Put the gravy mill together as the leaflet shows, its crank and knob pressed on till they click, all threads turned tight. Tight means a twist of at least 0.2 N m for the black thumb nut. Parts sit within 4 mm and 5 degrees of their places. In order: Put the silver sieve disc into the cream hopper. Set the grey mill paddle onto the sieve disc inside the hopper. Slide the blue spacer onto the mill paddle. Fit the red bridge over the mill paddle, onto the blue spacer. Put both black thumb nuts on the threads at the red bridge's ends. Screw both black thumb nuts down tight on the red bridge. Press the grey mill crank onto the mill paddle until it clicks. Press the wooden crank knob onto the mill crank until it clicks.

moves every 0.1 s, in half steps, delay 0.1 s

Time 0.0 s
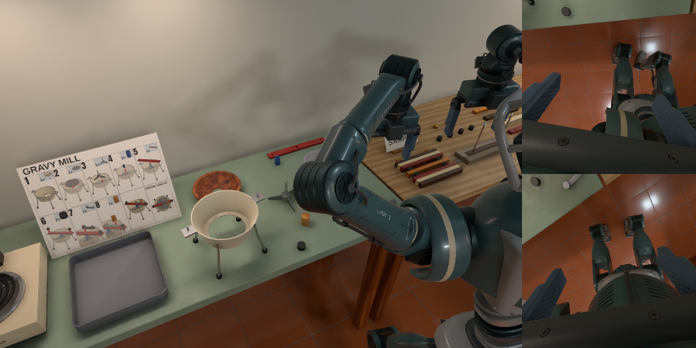C541 R626631437500600500600500509110e699590429 L566635416501600500600499510110e523600357

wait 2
L497500499501498497500
L491500501501496494500
L485500503502492492500
L479500502502490489500
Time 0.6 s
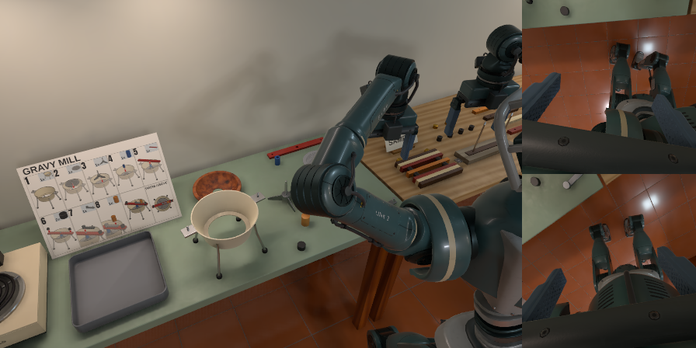C541 R626631437500600500600500509110e699590429 L564636416504600501599496513110e521603357

L475502502503488486500
L471504503503486483500e475538488
L467506505503484479500e474544486
L467510508501482477500
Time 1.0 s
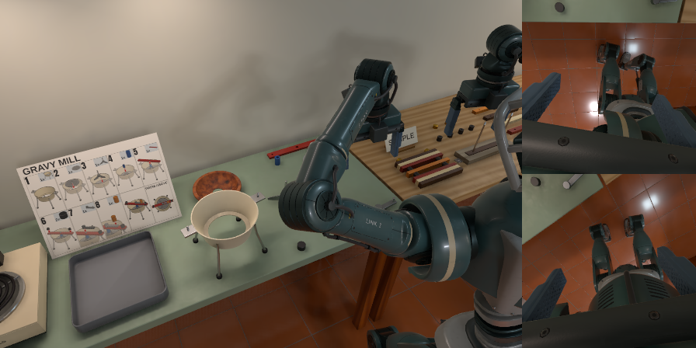C541 R626631437500600500600500509110e699590429 L558636417517599504596483523110e516611354

L465516509499482474500
L465520512498482472500
L467526515497484471500e465578512
L473532521494486470500e468580517
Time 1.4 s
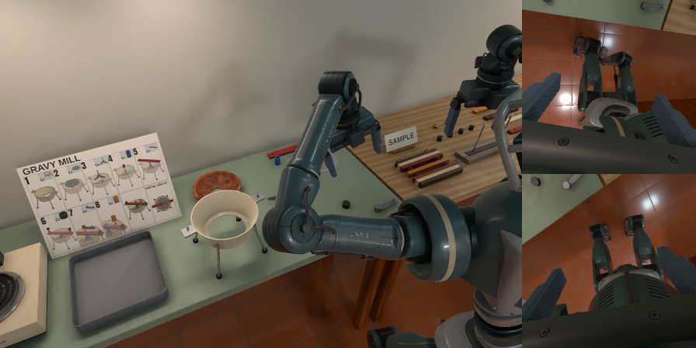C541 R626631437500600500600500509110e699590429 L551641420536593506587464535110e508627355

L481538525491490470500
L490544531489494469500e474588544
L499548537485496471500e479588558
L513548540482500474500e489584568
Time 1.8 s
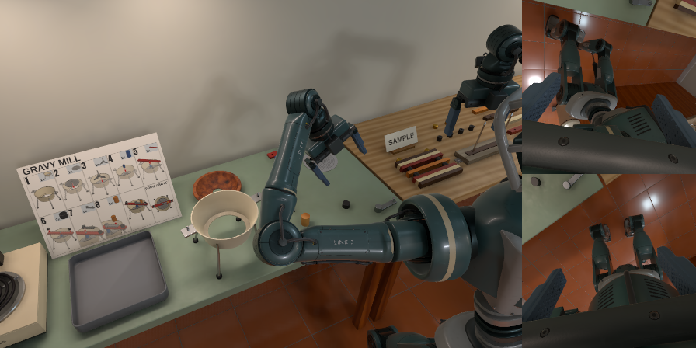C541 R626631437500600500600500509110e699590429 L548650426556583501575449543110e502645364

L528548544480504477500e494578579
L541548549479510480500e504570591
L555544552478514486500e515558604
L567540551478516493500e525546611
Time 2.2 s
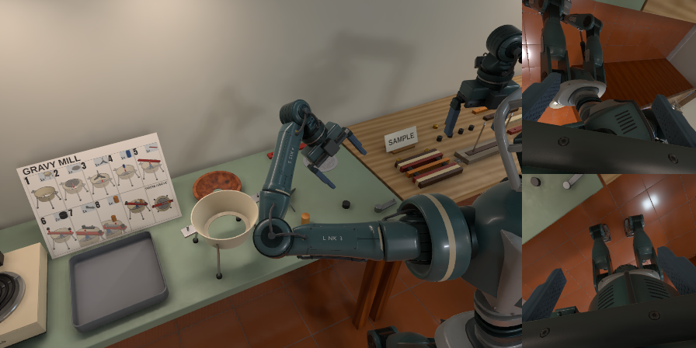C541 R626631437500600500600500509110e699590429 L557660436567573485570446547110e503660383

L578536558483518497500e533534608
L585536575490516500500e543520613
L591538591498512501500e552508612
L596540594502510506500e559502605
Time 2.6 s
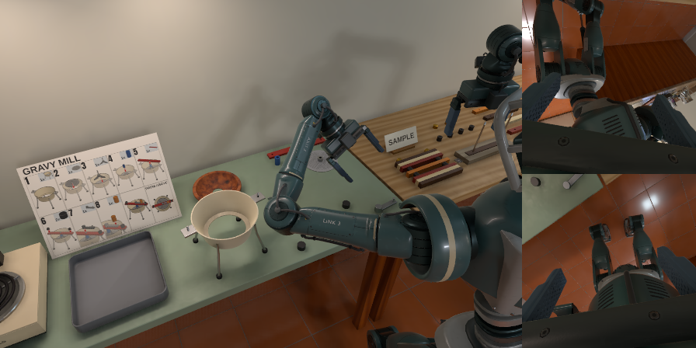C541 R626631437500600500600500509110e699590429 L574667452565570471575449543110e512665408

L600542589505510511500e566488600
L602542583507510514500e570478592
L600542572511510519500e574470583
L594540564514510524500e577466573
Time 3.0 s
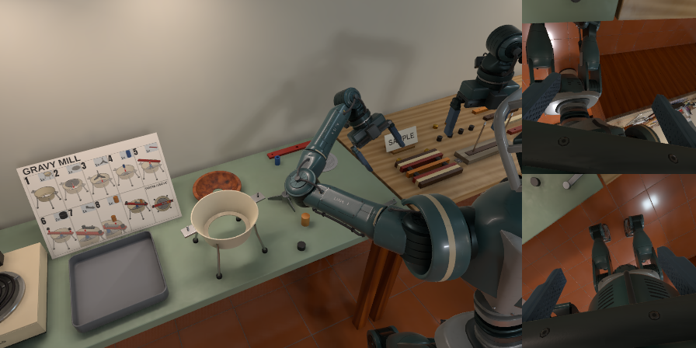C541 R626631437500600500600500509110e699590429 L596676469554578468583457534110e527661428

L588538558516508528500e577458563
L578538553518508526500e575458553
Re500500500 L567534549521510527500e574458544
L557528544522508529500e570458535
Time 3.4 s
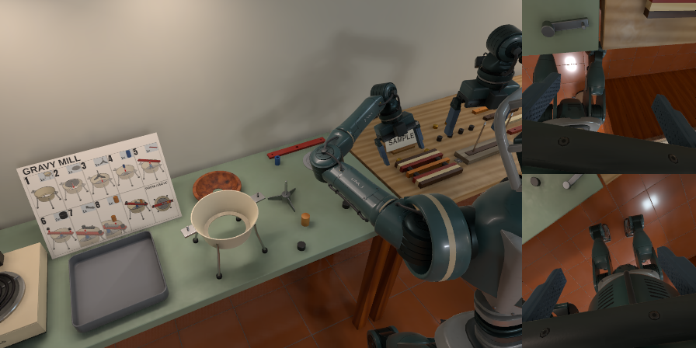C541 R626631437500600500600500509110e699590429 L613684480534591475593472523110e544652441

L547524541522508529500e568460529
L539518539521508524500e560462520
L531514535520506523500e553466514
L524508532519506521500e548470511
